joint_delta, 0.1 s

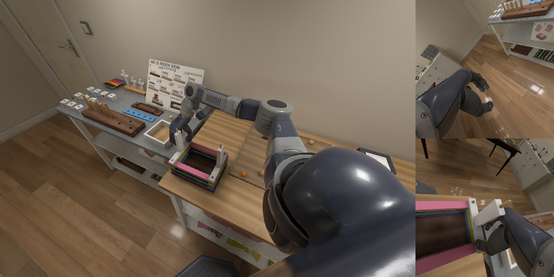R joints 40 80 -88 56 108 -77 -67, 565 -230 120, -9 -13 -99, 17 97 -15, 33, tips 19 23 124, 23 72 125, 6 71 125, -10 41 66, -21 39 60. L joints 87 56 -49 118 58 -102 12, 385 410 251, 0 0 -100, -99 -17 0, 32, tips 15 -23 124, 23 -70 125, 7 -70 125, -10 -40 66, -22 -39 59. Torso joints 608. Base. Head -34 46. Camera 99 -45 650, 57 -39 -72, -56 -83 0

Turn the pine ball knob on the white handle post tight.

R502506507505502494499501t489500500i501501501m500502500r500500500l501500500 L500500500500500500500501t500500500i500500500m500500500r500500500l501500499 B500500500
